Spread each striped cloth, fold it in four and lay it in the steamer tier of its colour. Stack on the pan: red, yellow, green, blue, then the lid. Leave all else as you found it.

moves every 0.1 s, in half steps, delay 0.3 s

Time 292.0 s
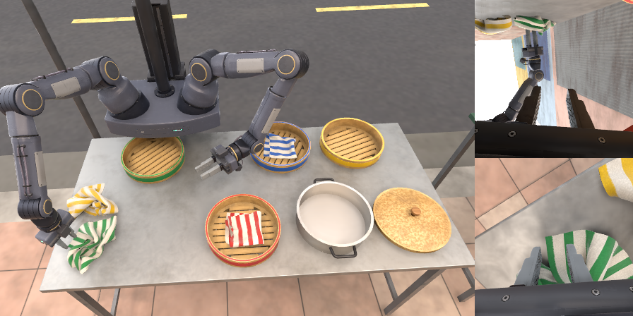C549 R348758373501600502537498593033e344642425 L461721418420506441559490420034e544650473

R499500502 L497500505
L499500502
hold
R501500502
R501506502
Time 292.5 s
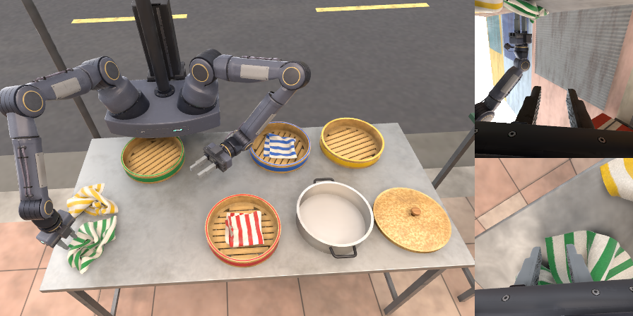C549 R347759373501600502537498593033e344643425 L458722419426500432568500426034e546660475

R501514502
R498518501
R498516501
R499510502
hold
hold
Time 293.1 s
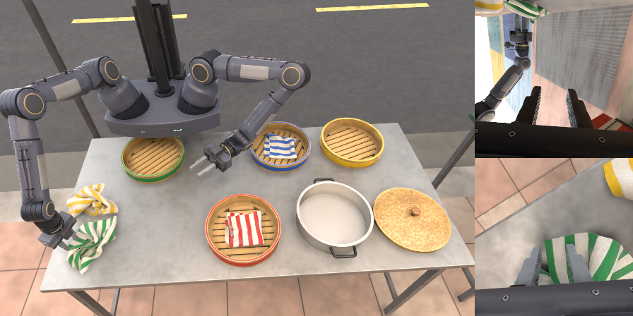C549 R347763372501600502537498593033e344646424 L458722419426500433567499426034e546659475

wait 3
R501502502
R501504502
R500504500
R498504501
R499506502
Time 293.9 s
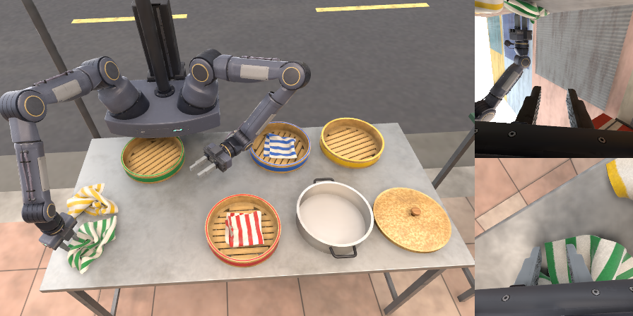C549 R348764373501600502537498593033e344646424 L458722419426500433567499426034e546659475

R501506502
hold
hold
hold
hold
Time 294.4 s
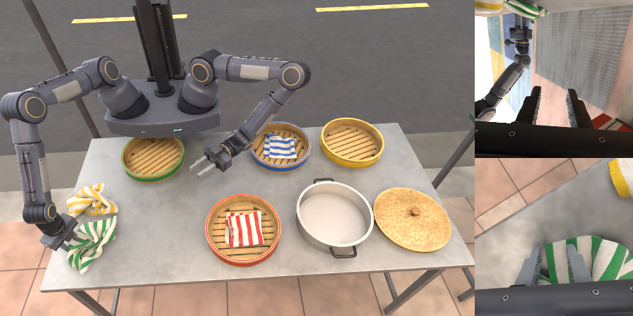C549 R348765372501600502537498593033e344647423 L458722420426500433567499426034e546660475

R499504502500502500500
R499504504500502500492
R502504508500500500500
R503504510500500500487
R503504510
R500504508500500500490
R503504510
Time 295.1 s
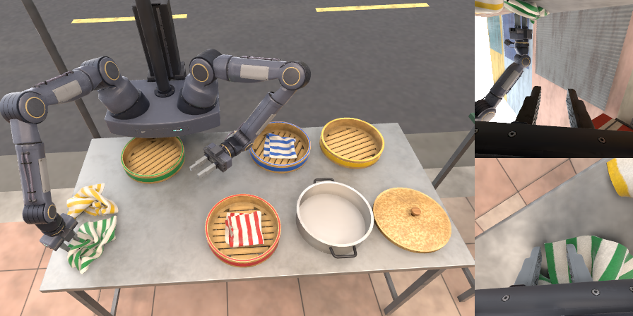C549 R348765373501600502537497593031e344647423 L458722419426500433567499426034e546660475

R503504510500500500495
R503504512
R501504510500500500495
R501504512
hold
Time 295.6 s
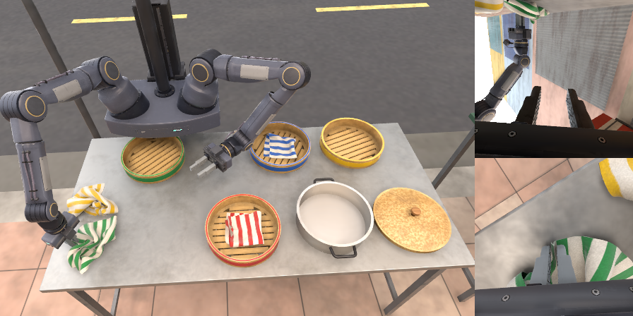C549 R349765375501600503538497593007e344646424 L458722420426500433567499426034e546660475

R502504506
hold
hold
R499506504
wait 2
R502476501
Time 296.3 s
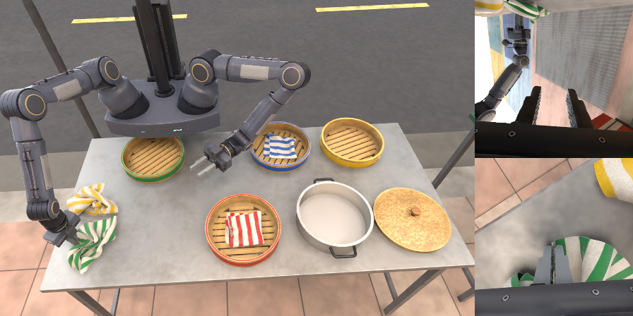C549 R349765376501600502538497593002e344645424 L458722420426500433567499426034e546659475

R505454503499498498500
R507440502
R507440504498500501500
R511436501
R513438502
R513436502500498500500
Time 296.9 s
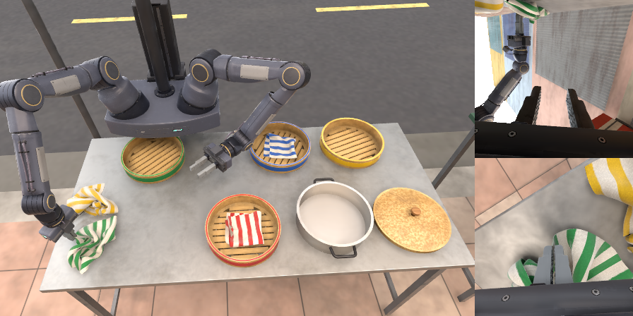C549 R350753376501600501537498593002e345636427 L458722419426500433567499426034e546659475

R516436504498500501500
R518432503498508501500
R518430505500516500500
R521430507500520500500
R525428507500520500500
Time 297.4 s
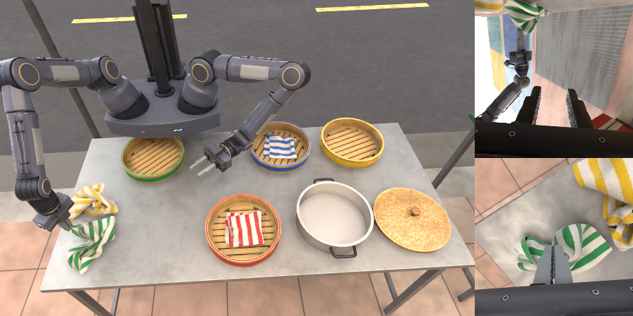C549 R355735376501600500539500592002e347624434 L458722419426500433567499426034e546659475

R528426509502520499500
R530426510502520499500
R534424509500520500500
R534428511500518500500
R535432513500518500500
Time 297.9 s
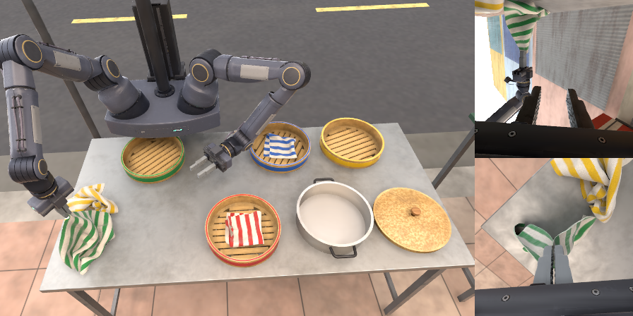C549 R362716378501600501556499583002e351612442 L458722419426500433567499426034e546659475

R537434512500520500500
R539440512500520500500
R541444513500520500500
R541450513502524499500
R544450514502528499500
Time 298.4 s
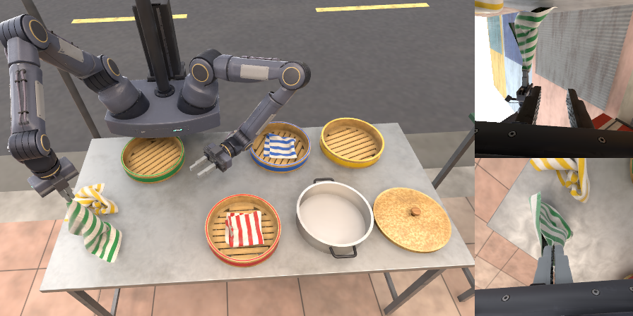C549 R372697381501600500570500571002e356604450 L458722419426500433567499426034e546659475

R544454516500528500500
R549454517500530500500
R551456517500530500500
R553458518500528500500
R556458521500528500500
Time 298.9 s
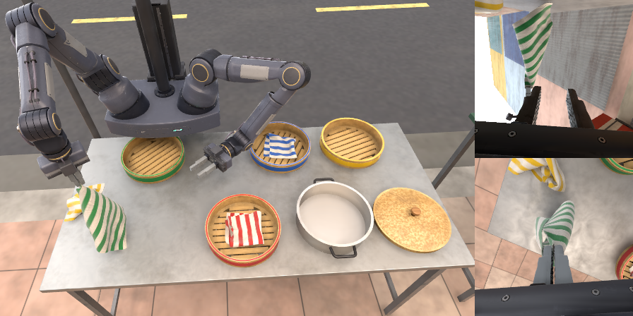C549 R385684384501600501586499551002e362600455 L458722419426500433567499426034e546659475

R559460523500530500500
R559464523500530500500
R561466522500528500500
R564468525500528500500
R565470525499530498500
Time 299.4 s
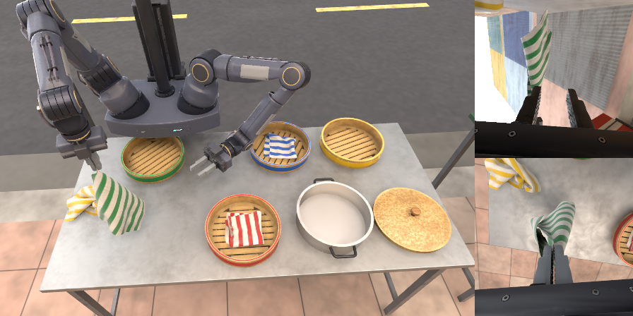C549 R401673389500600500597500525002e368597459 L458722419426500433567499426034e546659475

R568472526499530498500
R564476525502528499500
R540488516502518499500
R510496505 L498498501
hold
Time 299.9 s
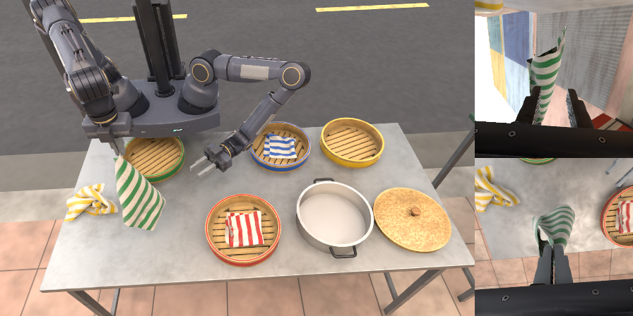C549 R418665395501600500600499501002e375596461 L458722419426500433567499426034e546659475

hold
hold
hold
hold
hold
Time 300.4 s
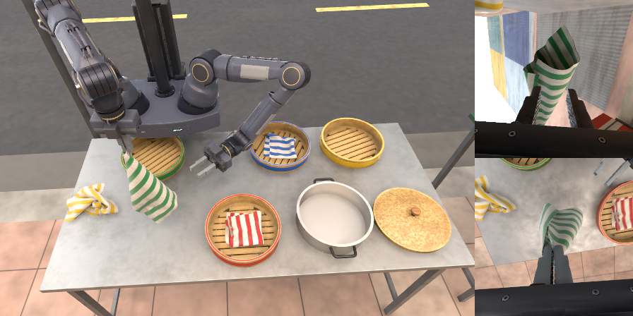C549 R421665396501600501600499496002e378597461 L458722419426500433567499426034e546659475

hold
hold
R497498503
hold
hold
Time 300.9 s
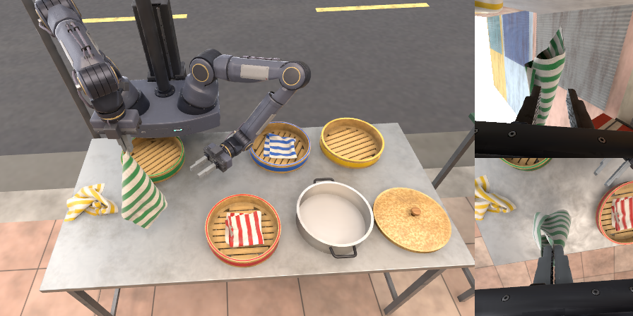C549 R421665396501600501600499496002e378597461 L458722419426500433567499426034e546659475

hold
hold
hold
hold
hold
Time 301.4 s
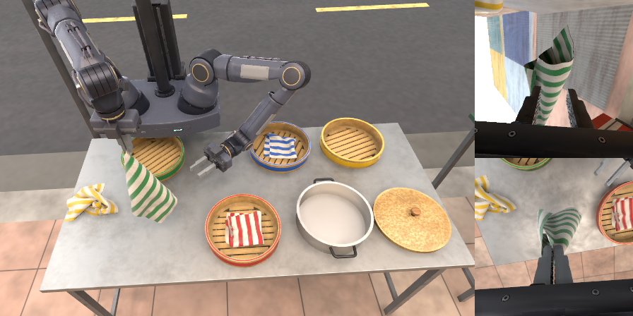C549 R421665396501600501600499496002e378596461 L458722419426500433567499426034e546659475

hold
hold
hold
hold
hold
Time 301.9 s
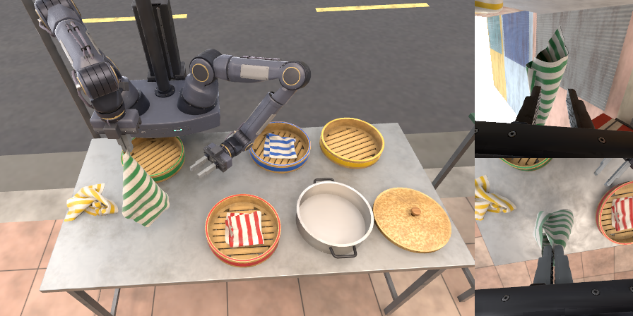C549 R421665396501600501600499496002e378596461 L458722419426500433567499426034e546659475

hold
hold
hold
hold
hold
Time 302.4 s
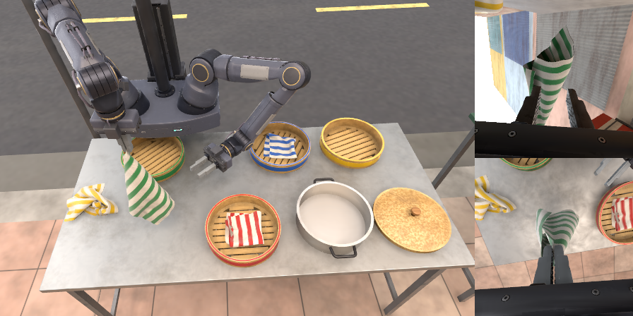C549 R421665396501600501600499496002e378596461 L458722419426500433567499426034e546659475

hold
hold
hold
hold
hold
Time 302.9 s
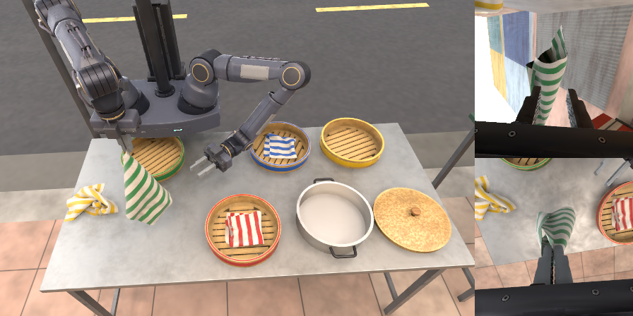C549 R421665396501600501600499496002e378596461 L458722419426500433567499426034e546659475

hold
hold
hold
hold
hold
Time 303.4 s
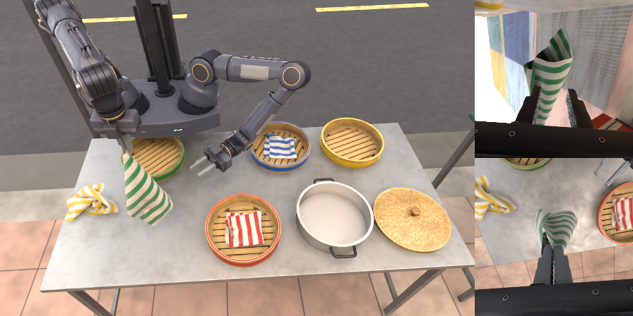C549 R421665396501600501600499496002e378596461 L458722419426500433567499426034e546659475

hold
hold
hold
hold
hold
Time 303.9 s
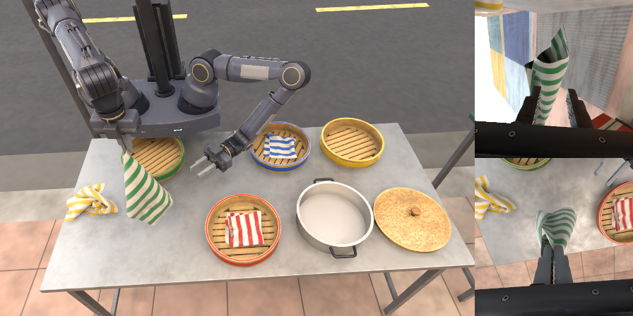C549 R421665396501600501600499496002e378596461 L458722419426500433567499426034e546659475

hold
hold
hold
hold
hold
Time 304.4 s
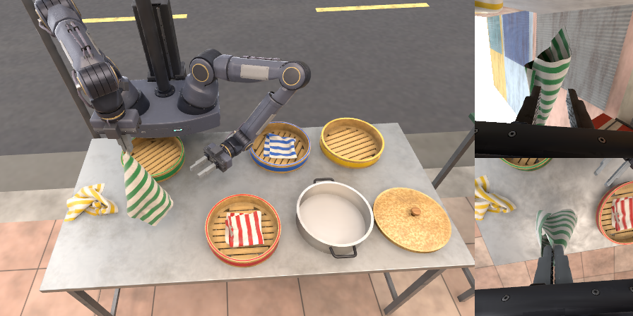C549 R421665396501600501600499496002e378596461 L458722419426500433567499426034e546659475

hold
hold
hold
hold
hold
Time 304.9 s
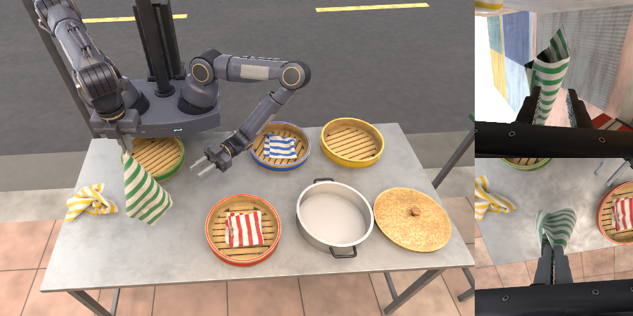C549 R421665396501600501600499496002e378596461 L458722419426500433567499426034e546659475

hold
hold
hold
hold
hold
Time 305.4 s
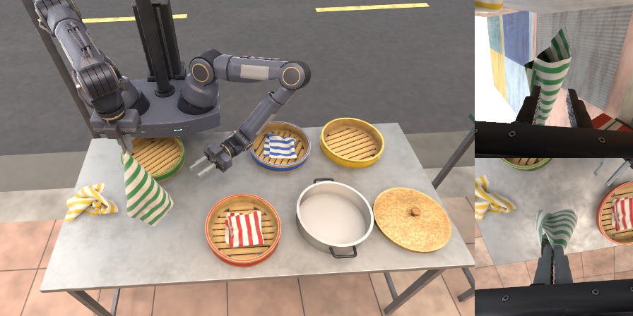C549 R421665396501600501600499496002e378596461 L458722419426500433567499426034e546659475

hold
hold
hold
hold
hold
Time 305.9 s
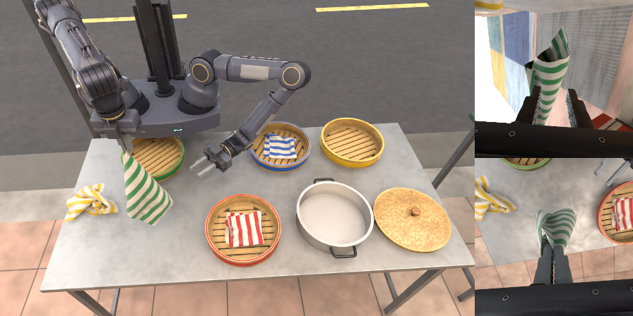C549 R421665396501600501600499496002e378596461 L458722419426500433567499426034e546659475

hold
hold
hold
hold
hold
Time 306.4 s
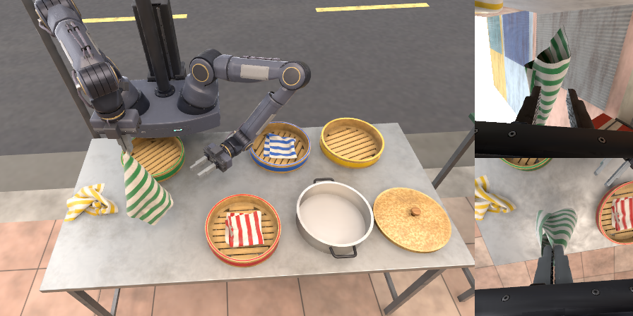C549 R421665396501600501600499496002e378596461 L458722419426500433567499426034e546659475

hold
hold
hold
hold
hold
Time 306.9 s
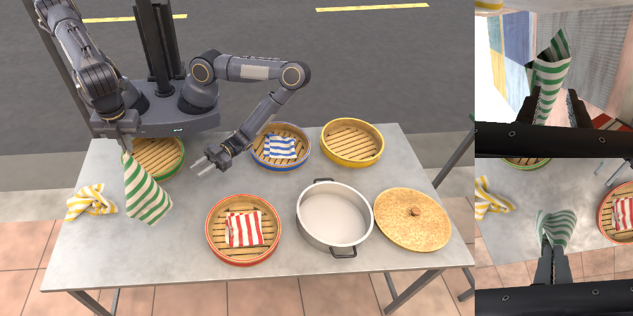C549 R421665396501600501600499496002e378596461 L458722419426500433567499426034e546659475

hold
hold
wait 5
R494500502503512495500
R492500502505524490500
R492498502507528490500
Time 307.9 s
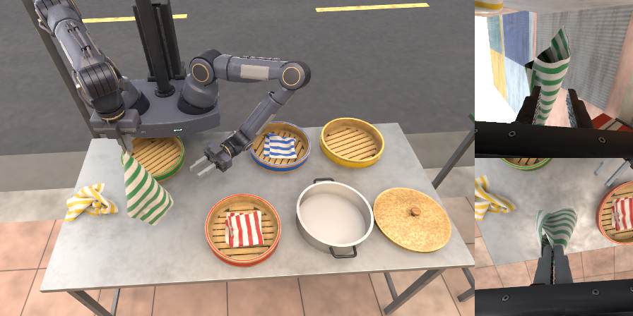C549 R421665396501600501600499496002e378596461 L458722419426500433567499426034e546659475

R494498502507528490500
R494498502507528488500
R494500502507530488500
R494500502509530489500
R494498502509528489500
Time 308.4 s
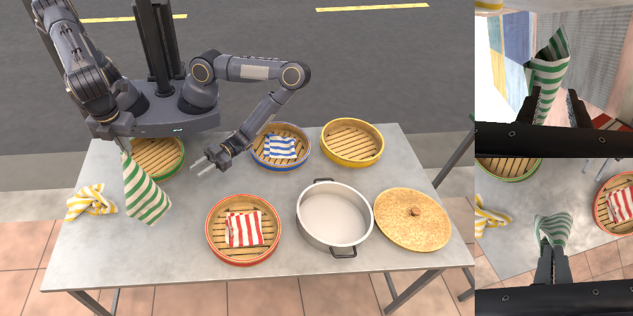C549 R420665396510599505596492474002e375596461 L458722419426500433567499426034e546659475

R494498502507528488500
R497498503507528488500
R497498503507528490500
R496500501507528490500
R496500499507528488500
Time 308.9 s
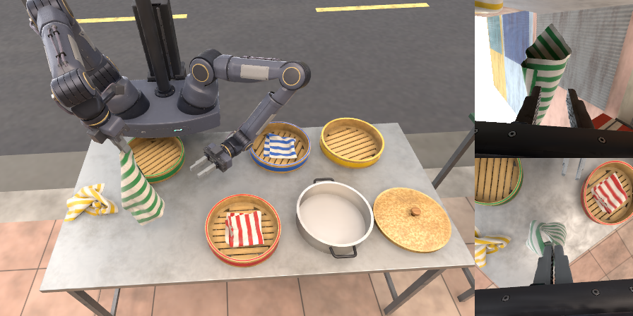C549 R419665396523597509584485447002e372596461 L458722419426500433567499426034e546659475

R496498501507528488500
R498498501507528488500
R499500502507528490500
R498498501507528490500
R498498501507528490500
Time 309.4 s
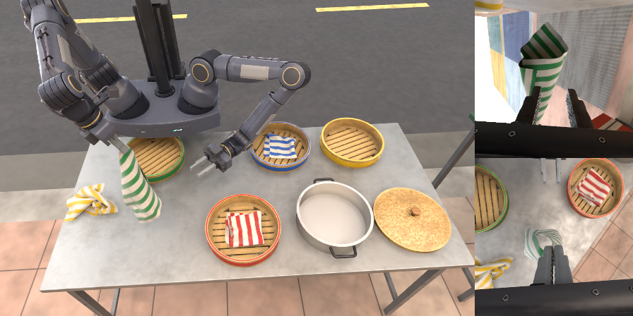C549 R419665396535593508565481426002e368595463 L458722419426500433567499426034e546659475

R498498501509528487500
R499498502507528488500
R497498503507528490500
R499498502507528490500
R498498501507528490500
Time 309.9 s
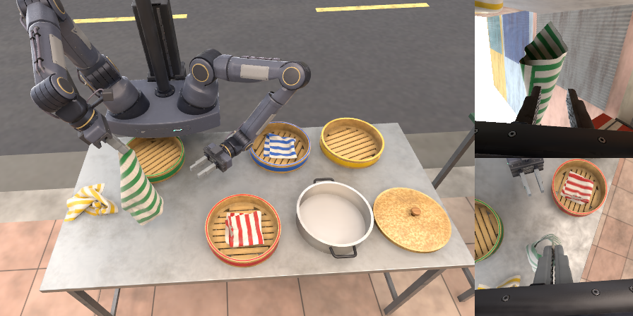C549 R419665396547588504540482410002e365594466 L458722419426500433567499426034e546659475

R498498501507528490500
R499500502507528488500
R499500504507528488500
R497498503507528490500
R497498503507528490500
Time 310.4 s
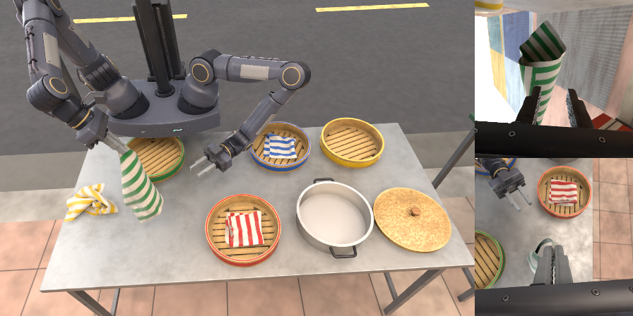C549 R419665395555583496513487402002e362593469 L458722419426500433567499426034e546659475

R499498502507528490500
R499498502507528490500
R499498502507528488500
R497498503507526488500
R497498503505516494500
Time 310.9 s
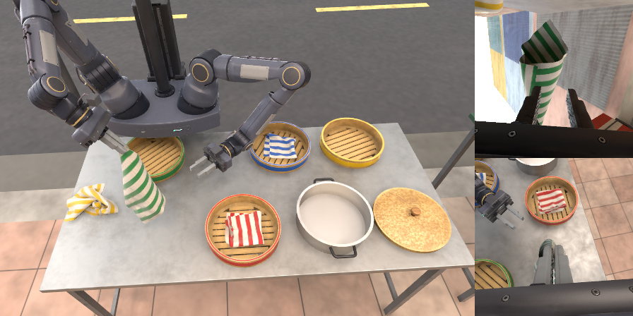C549 R419665396561578486485494401002e359591474 L458722419426500433567499426034e546659475

R499498502501506498500
hold
R499500502500500500500
hold
hold
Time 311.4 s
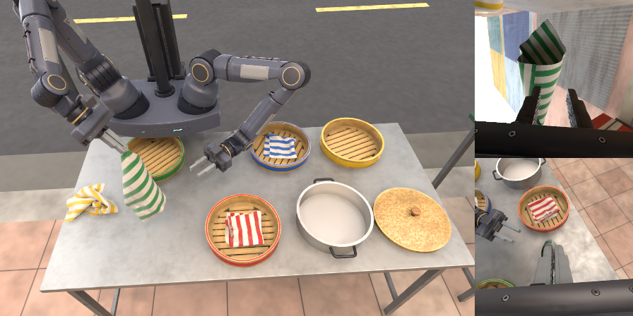C549 R419665396564574479470499405002e357591476 L458722419426500433567499426034e546659475

hold
hold
hold
hold
hold
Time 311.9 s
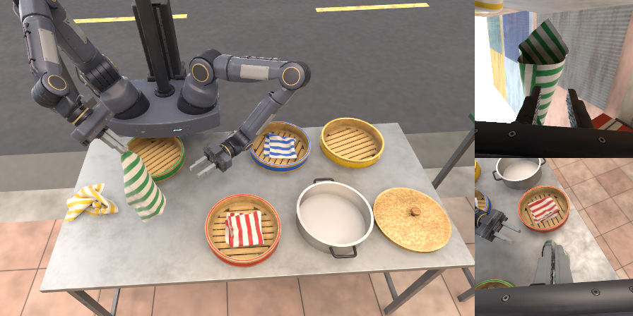C549 R419665396564574479470499405002e357591476 L458722419426500433567499426034e546659475

hold
hold
R501498502495506489500
R501500502489512478500
R499498502486516475500
R499498502487516477500
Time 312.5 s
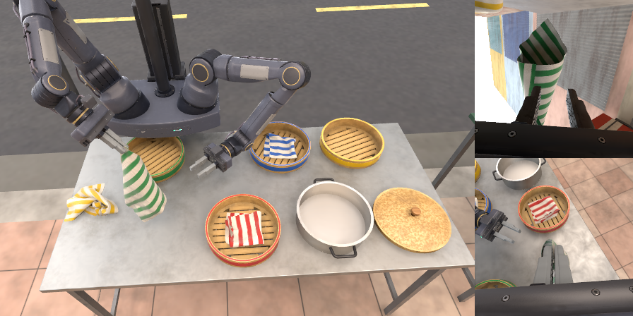C549 R419665396564573479469499405002e356591477 L458722419426500433567499426034e546659475

R501498502489514476500
R501500502488514474500
R498498501486514475500
R498498501487514477500
R499498502486514475500
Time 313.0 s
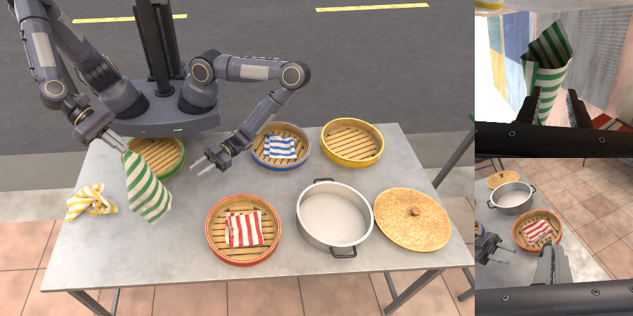C549 R420665396575554462456497410002e349591479 L458722419426500433567499426034e546659475

R499498502486516475500
R499496502486516475500e510502485
R496496501487514477500
R498496499492508486500
hold
